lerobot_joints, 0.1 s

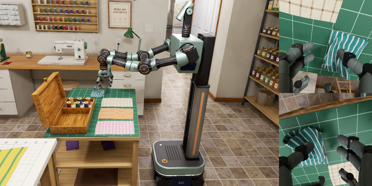R joints 64 -16 38 -2 -102 -157, 663 -50 941, -2 9 -100, -99 14 4, 41, tips 0 -30 145, 12 28 147, -12 28 146. L joints 63 -16 38 -2 -102 -157, 665 53 940, -2 -9 -100, 99 15 -3, 41, tips 0 29 146, 12 -28 146, -12 -28 147. Torso joints 699. Base. Camera 516 1661 1582, -7 -92 -40, -100 6 3
{"right_j1.pos": 63.6, "right_j2.pos": -16.4, "right_j3.pos": 37.9, "right_j4.pos": -1.8, "right_j5.pos": -102.1, "right_j6.pos": -157.3, "right_grip.pos": 32, "right_thumb_x.pos": 0.0, "right_thumb_y.pos": -29.5, "right_thumb_z.pos": 145.5, "right_index_x.pos": 11.5, "right_index_y.pos": 28.3, "right_index_z.pos": 146.8, "right_middle_x.pos": -11.5, "right_middle_y.pos": 28.4, "right_middle_z.pos": 146.4, "left_j1.pos": 63.4, "left_j2.pos": -16.1, "left_j3.pos": 38.1, "left_j4.pos": -1.8, "left_j5.pos": -101.8, "left_j6.pos": -157.0, "left_grip.pos": 32, "left_thumb_x.pos": 0.0, "left_thumb_y.pos": 29.5, "left_thumb_z.pos": 145.8, "left_index_x.pos": 11.5, "left_index_y.pos": -28.4, "left_index_z.pos": 146.4, "left_middle_x.pos": -11.5, "left_middle_y.pos": -28.4, "left_middle_z.pos": 146.8, "t1.pos": 699.4, "forward.pos": 0.0, "left.pos": 0.0, "turn_left.pos": 0.0}

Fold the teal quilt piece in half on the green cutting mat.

{"right_j1.pos": 64.1, "right_j2.pos": -16.4, "right_j3.pos": 37.9, "right_j4.pos": -1.7, "right_j5.pos": -103.0, "right_j6.pos": -157.2, "right_grip.pos": 32, "right_thumb_x.pos": 0.0, "right_thumb_y.pos": -30.3, "right_thumb_z.pos": 145.5, "right_index_x.pos": 11.5, "right_index_y.pos": 28.6, "right_index_z.pos": 146.9, "right_middle_x.pos": -11.5, "right_middle_y.pos": 28.7, "right_middle_z.pos": 146.5, "left_j1.pos": 63.8, "left_j2.pos": -16.3, "left_j3.pos": 38.5, "left_j4.pos": -2.0, "left_j5.pos": -103.3, "left_j6.pos": -156.7, "left_grip.pos": 32, "left_thumb_x.pos": 0.0, "left_thumb_y.pos": 29.6, "left_thumb_z.pos": 145.9, "left_index_x.pos": 11.5, "left_index_y.pos": -28.5, "left_index_z.pos": 146.6, "left_middle_x.pos": -11.5, "left_middle_y.pos": -28.2, "left_middle_z.pos": 146.9, "t1.pos": 699.4, "forward.pos": 0.0, "left.pos": 0.0, "turn_left.pos": 0.0}
